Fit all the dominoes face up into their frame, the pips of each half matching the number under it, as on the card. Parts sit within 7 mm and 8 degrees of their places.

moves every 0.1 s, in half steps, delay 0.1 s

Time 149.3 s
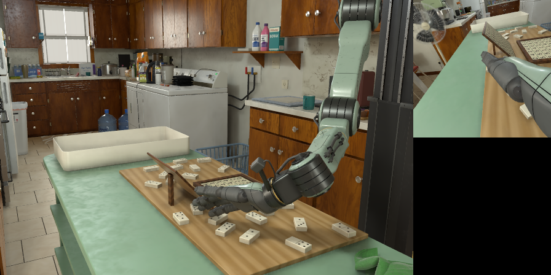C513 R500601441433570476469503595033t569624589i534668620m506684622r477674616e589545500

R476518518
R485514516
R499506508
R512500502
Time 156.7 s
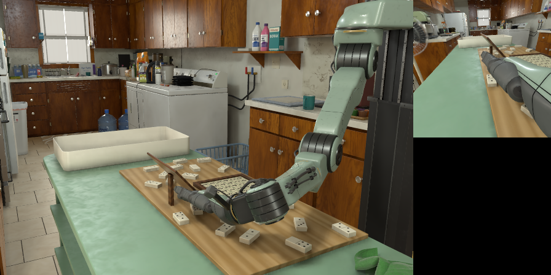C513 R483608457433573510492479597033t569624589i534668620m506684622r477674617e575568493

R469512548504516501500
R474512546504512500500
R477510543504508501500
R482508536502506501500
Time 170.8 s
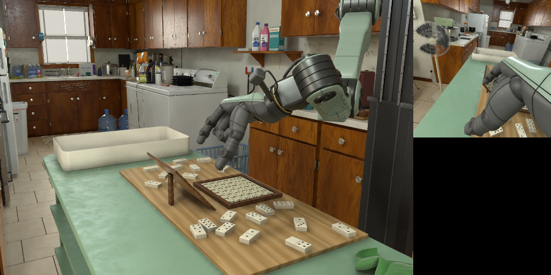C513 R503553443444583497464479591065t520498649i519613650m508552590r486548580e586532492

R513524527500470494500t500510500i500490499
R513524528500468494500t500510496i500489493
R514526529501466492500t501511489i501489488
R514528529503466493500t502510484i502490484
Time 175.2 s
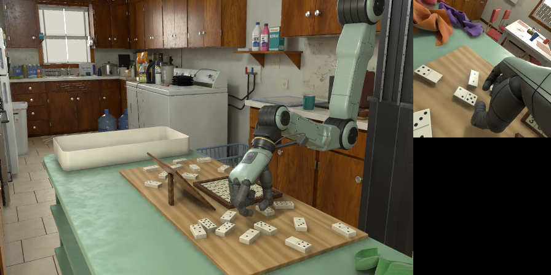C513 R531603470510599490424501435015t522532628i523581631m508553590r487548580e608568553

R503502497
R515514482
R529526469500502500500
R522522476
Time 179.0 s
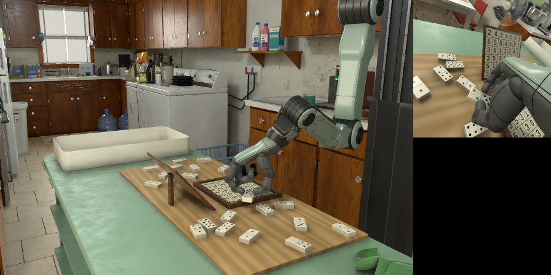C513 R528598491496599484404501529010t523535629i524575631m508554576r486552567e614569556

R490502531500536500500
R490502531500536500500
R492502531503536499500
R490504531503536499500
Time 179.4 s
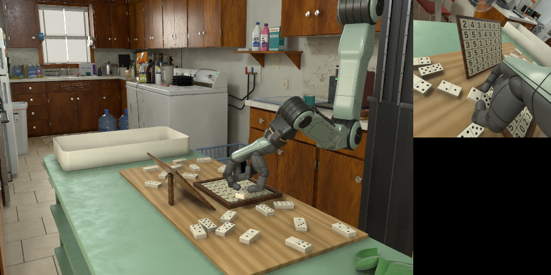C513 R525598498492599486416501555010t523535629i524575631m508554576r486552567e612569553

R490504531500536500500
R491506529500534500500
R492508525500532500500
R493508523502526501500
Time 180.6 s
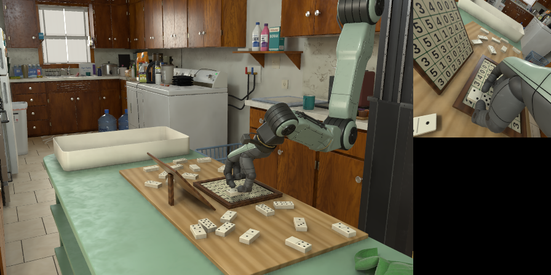C513 R522602510487599491451501587010t523535629i524575631m508554576r486552567e606567549

R500502500495498502500
R499506502492496505500
R499510502t499504497i501496498
R502516501497500501500
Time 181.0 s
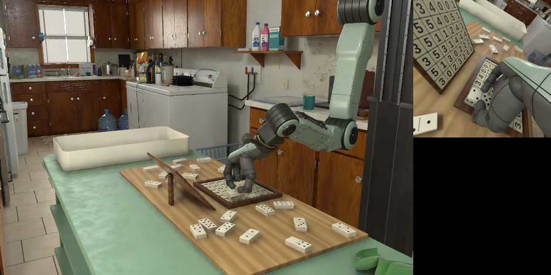C513 R521603509486598488450503586010t523535629i524575631m508554576r486552567e608568550

R501514498
R499510497
R500510496
R500512496
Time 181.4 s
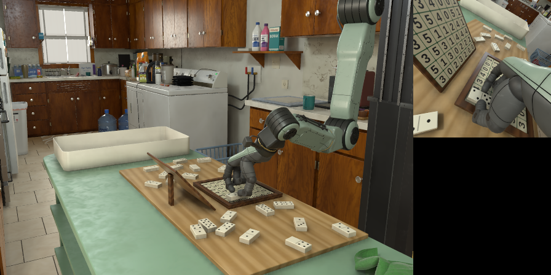C513 R521606509485598487450504586010t522536628i524576631m508554576r486552567e609568551

R500508496
R499502497t500502499i500496499
R498498499t500501500i500499500
R500496500t500499500i500501500
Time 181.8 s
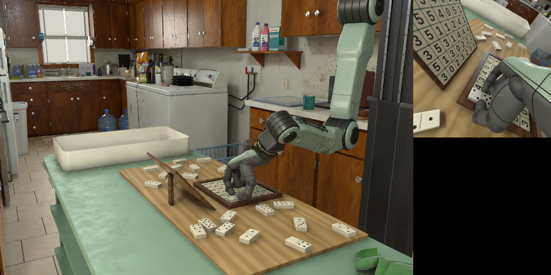C513 R521607508485598487450504586010t522536628i524576631m508554576r486552567e609568551

R500488500
R500484500t500498500
R500488500t500496500i499504500m500499505r500498504
Rm500498508r501497507
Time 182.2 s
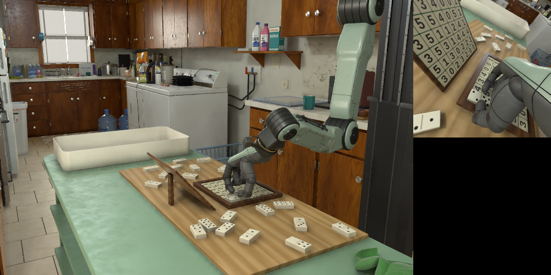C513 R521605508485598487450504586012t522535628i524577631m508554576r486552567e608568550

Rt500498500m500498509r501498509
Rm500500507r500499507
R499500502m500500506r500500505
R498492512
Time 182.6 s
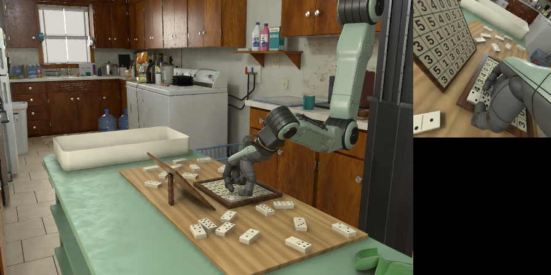C513 R521605508485598487450504586016t522531628i523580631m508552585r487549576e608568550

R497482525r500500502
R494482543500502500500
R489486560502504501500
R487488578502504501500
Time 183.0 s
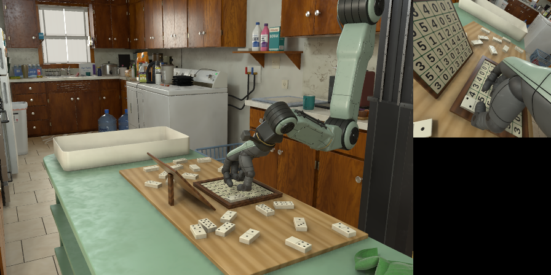C513 R520602514485598487450504587016t522531628i523581631m508552589r486549579e609568552

R483490592502506501500
R482492600503506499500
R482492602503506499500
R482494602502508501500
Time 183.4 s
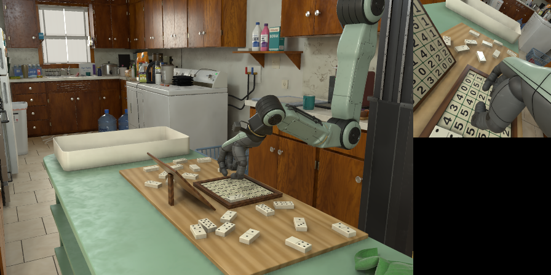C513 R517600534485598488454504588016t522531628i523581631m508552589r486549580e613569558

R484496603502506501500
R483496605504506500500
R481498604504508500500
R481500604504508501500
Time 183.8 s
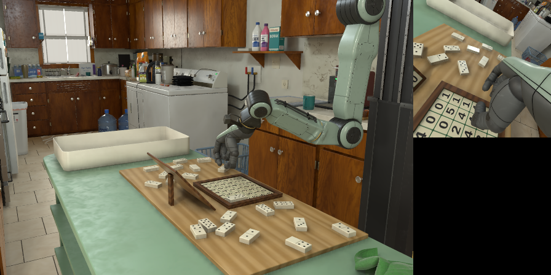C513 R513598557486598489458504591016t522531628i523581631m508552589r486549580e615569562

R481502604504506501500
R482504602503506499500
R482504602503508499500
R481506604504506501500
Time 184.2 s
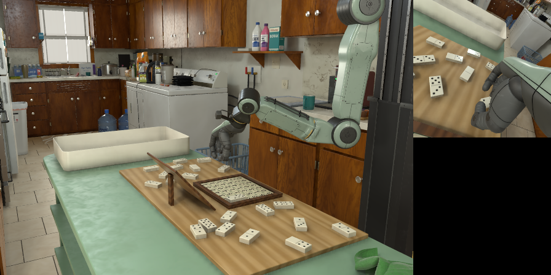C513 R509599580486599491462503593016t522531628i523581631m508552589r486549580e614569563

R482506602504506501500
R483508594503506499500
R483508588503506499500
R486510576504506501500
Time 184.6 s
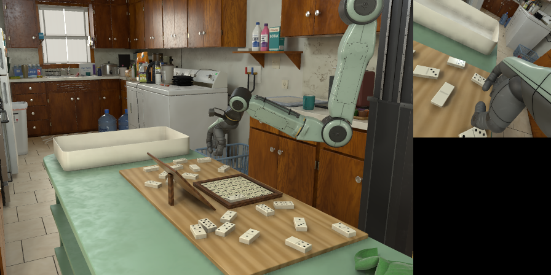C513 R505600602486599492466503594016t522531628i523581631m508552589r486549580e608569566

R487508561504504501500
R492508544
R494508532502502501500
hold
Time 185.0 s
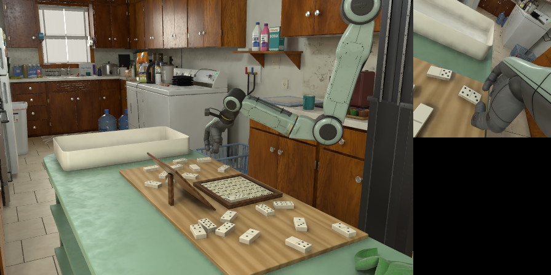C513 R502602616486599494469502595016t522531628i523581631m508552589r486549580e604568569

R499500504
hold
hold
R483516493501502498500
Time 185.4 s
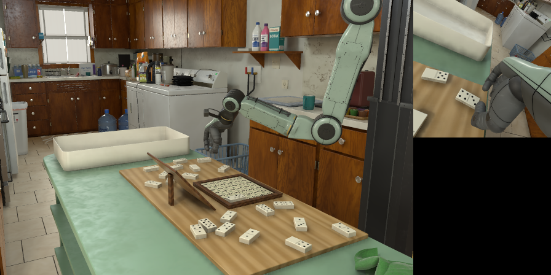C513 R502603619486599494469501595016t522531628i523581631m508552589r486549580e603568569

R469530486
R473532487
R485524494
R496512499
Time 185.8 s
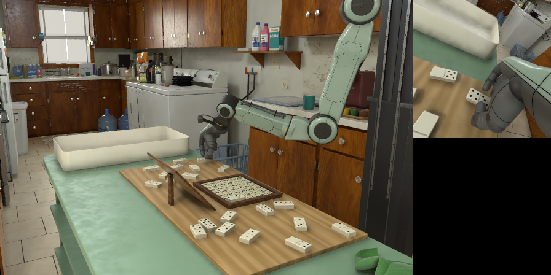C513 R497609617487599495470501595016t522531628i523581631m508552589r486549580e600567569

hold
hold
Rt500501500i500498499
Rt501505500i501494499
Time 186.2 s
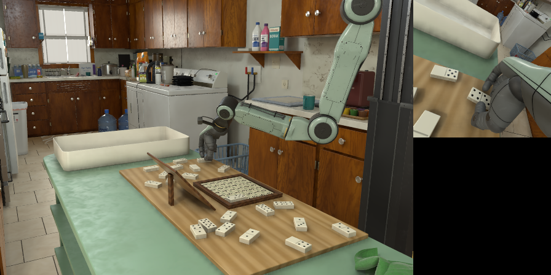C513 R497609617486599495470501595016t522531628i523581631m508552589r486549580e600567569

hold
Ri500495500
Rt500501500i500499500
Rt500499499i500498499r500500499
Rt500502498i501496498m500500497r500500496
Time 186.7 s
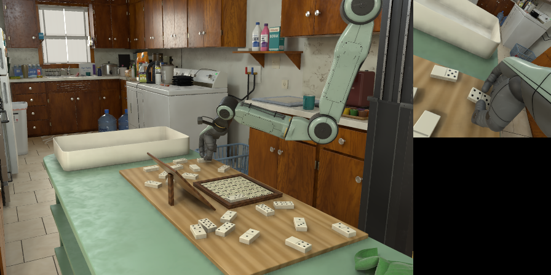C513 R497609617486599495470501595009t522535629i523576631m508552589r486549580e600567569

Rm500500496
R500498500t500504499i501496499r500500496
R500484500i501495498m500500496r500500497
R500468496m500500496r500500497
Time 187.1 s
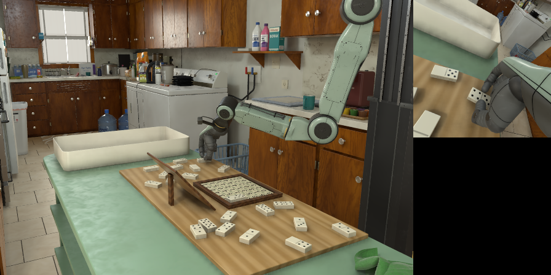C513 R497609617486599495470501595009t523535628i524576631m508552585r486549576e600567569

R503458482500492500500m500500496r500501497
R505454465500482500500m500500496r500501497
R509464450500472500500
R509478437500466500500m500500496r500501497
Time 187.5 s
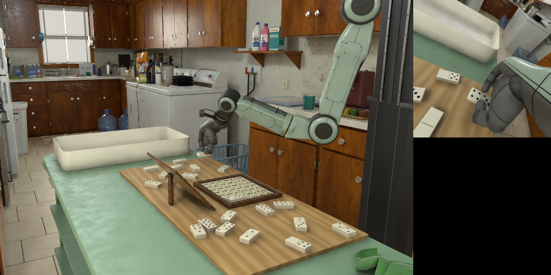C513 R497601612486599494464501593009t522535629i524575631m508552581r486550572e601567569

R510488431498464499500
R509492428498464499500
R509494428500462500500m500502499r500501498
R510494429500462500500
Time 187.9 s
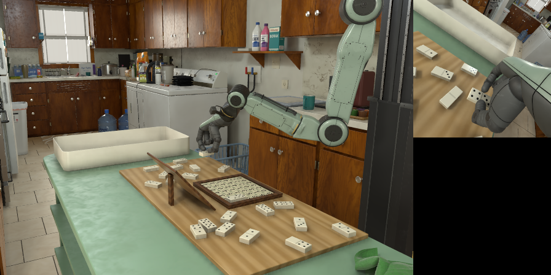C513 R500597597489599491440501580009t522535629i524575631m508552577r486551569e608569566

R510496429498462499500
R510496429498462499500
R510498429498462499500
R509498428497464501500
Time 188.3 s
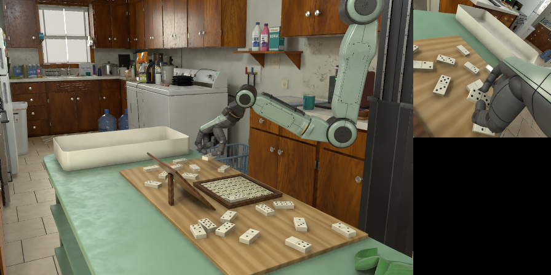C513 R502596581492599489420501559010t522535629i524575631m508554576r486552567e614569564

R509500428497464501500
R509500428498462499500
R509500428498462499500
R509502426498462499500
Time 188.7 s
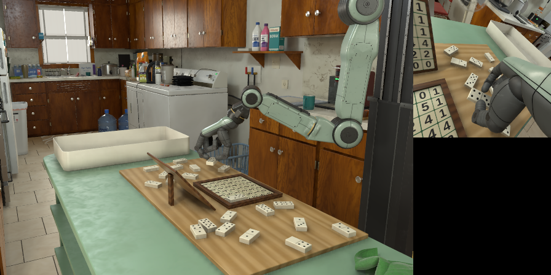C513 R504596565496599487406501534010t522535629i524575631m508554576r486552567e617569564

R509504426498464499500
R510504429498464499500
R510504429498462499500
R509504426498462499500
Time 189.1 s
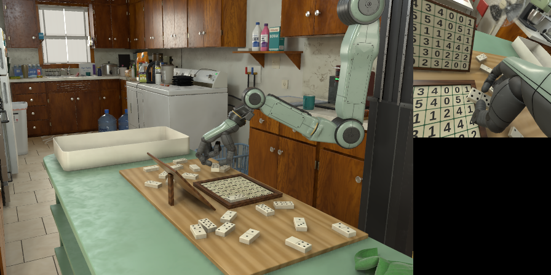C513 R507596549500599486400501506010t522535629i524575631m508554576r486552567e618570563

R509506426498464499500
R509508428498464499500
R507508432498464499500
R508508436498468499500
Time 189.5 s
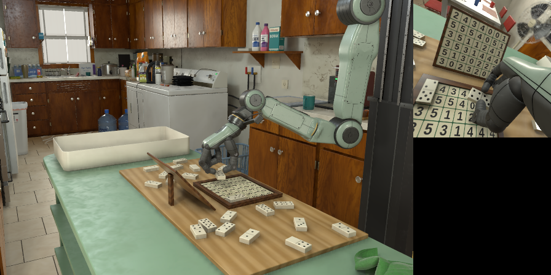C513 R509598532505599487403501477010t522535629i524575631m508554576r486552567e616569563

R508510447498472499500
R506512457498478499500
R504514467498484499500
R503516475498488499500
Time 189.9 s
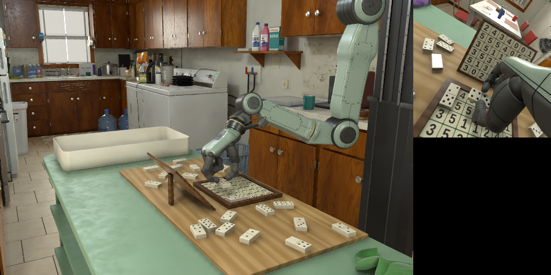C513 R511600520508599488410502457010t522535629i524575631m508554576r486552567e612569562

R501510487
hold
hold
hold
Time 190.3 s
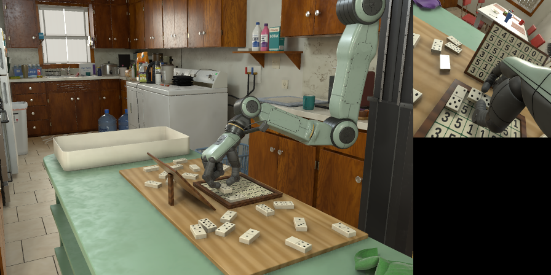C513 R512602517509599488412502452010t522535629i524575631m508554576r486552567e611569561

R504502501495500496500
R506502502491500495500
R504500501495500496500
hold
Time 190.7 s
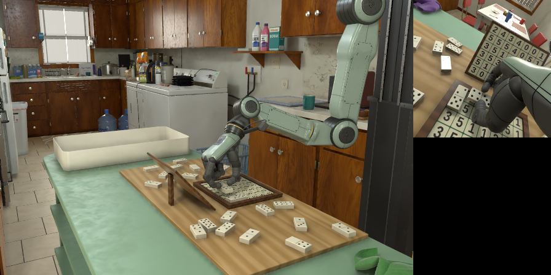C513 R512602517511598484412502452010t522535629i524575631m508554576r486552567e611569561

R500506500
R500514500
R501514496
R503510493
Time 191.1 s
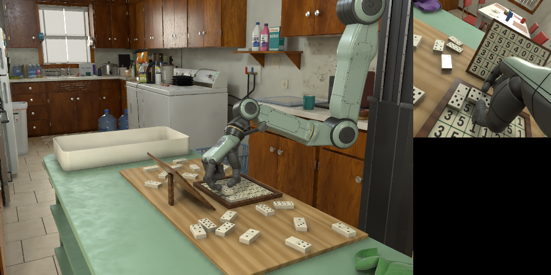C513 R513604517512598484412503452010t522535629i524575631m508554576r486552567e612569562

R502510494
R499512497
R496508499
Rt501503499i500496499
